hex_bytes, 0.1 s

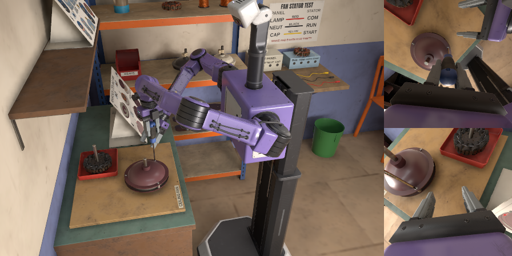R -216 902 1258, -47 71 -52, -74 0 68, 66. L -177 770 1156, 2 100 -2, 80 -1 60, 33. Base. Camera 988, -1 55 84, 100 1 0

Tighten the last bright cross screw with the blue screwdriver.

8008008008008008004C17F57FA80080F7FB95CFFF800800800
